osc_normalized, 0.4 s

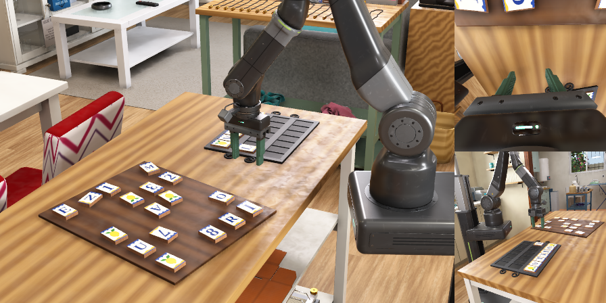R 425 -166 69, 0 0 -100, 86 -51 0, 64. Camera 353 1395 834, 7 -90 -43, -100 -7 -2

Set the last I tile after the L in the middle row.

[-0.037, 0.595, -0.011, -0.004, 0.008, -0.097, -0.16]
